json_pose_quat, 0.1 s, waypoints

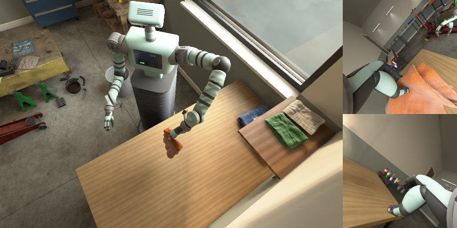R 486 -163 174, 57 26 -78, 81 0 59, 42, tips 13 12 105, 18 67 105, 4 67 105. L 523 280 363, 16 -14 -98, -71 67 -21, 6, tips 12 -24 105, 18 -42 106, 5 -43 107. Base. Camera 896 349 1342, -47 -10 -88, -25 97 3
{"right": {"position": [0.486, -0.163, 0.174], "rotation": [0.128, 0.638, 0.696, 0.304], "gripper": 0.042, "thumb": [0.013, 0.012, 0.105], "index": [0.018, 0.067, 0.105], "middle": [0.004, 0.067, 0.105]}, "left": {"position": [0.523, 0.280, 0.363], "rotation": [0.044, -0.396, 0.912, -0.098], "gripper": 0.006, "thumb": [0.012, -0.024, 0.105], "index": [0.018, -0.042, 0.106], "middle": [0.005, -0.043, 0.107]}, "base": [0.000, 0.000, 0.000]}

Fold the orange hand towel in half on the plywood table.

{"right": {"position": [0.486, -0.163, 0.173], "rotation": [0.127, 0.635, 0.698, 0.305], "gripper": 0.043, "thumb": [0.012, 0.011, 0.104], "index": [0.017, 0.067, 0.105]}, "left": {"position": [0.524, 0.280, 0.363], "rotation": [0.042, -0.396, 0.912, -0.098], "gripper": 0.000, "thumb": [0.015, -0.052, 0.093], "index": [0.015, -0.021, 0.094], "middle": [0.004, -0.031, 0.100]}, "base": [0.000, 0.000, -0.001]}
